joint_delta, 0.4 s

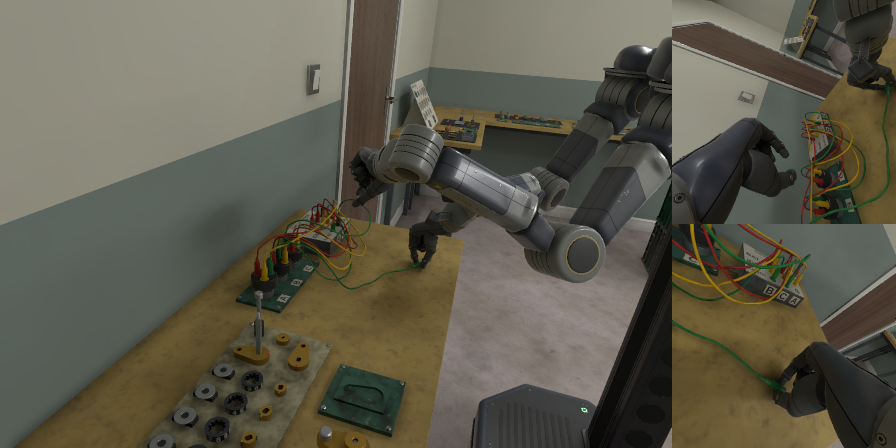R joints -43 43 -19 51 -25 -93 90, 488 119 815, 2 -1 -100, 83 -56 2, 0, tips 15 35 124, 16 56 125, 6 44 71, -10 40 63, -21 40 56. L joints 46 53 -24 67 80 -89 -94, 603 322 1035, 57 -19 -80, -15 94 -32, 8, tips 15 -30 125, 16 -64 125, 7 -43 74, -10 -40 66, -21 -39 60. Torso joints 602. Base. Camera 384 1116 1333, 29 -87 -40, -94 -34 6

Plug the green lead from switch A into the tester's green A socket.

R505505499545499467469500t502512496i501490497m500500496r500500496l500501497 L493499499508497505510501t500500500i500500500m500500500r500500500l500500500 B500500500
